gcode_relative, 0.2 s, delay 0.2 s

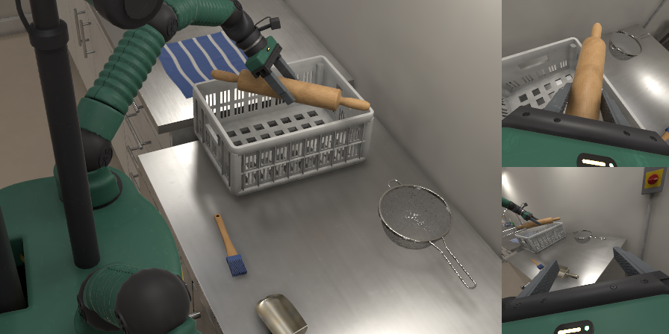R 358 -382 289, 67 71 -24, 73 -68 5, 110. L 605 498 225, 56 -39 -73, -57 -82 1, 55. Camera 40 -1060 1400, 21 73 -65, 96 -27 2

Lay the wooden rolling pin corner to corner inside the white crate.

T1 G91 G1 X0.0 Y0.4 Z0.1
T2 G91 G1 X0.8 Y11.2 Z0.1 A0.0 B-0.1 C1.2 S45.1
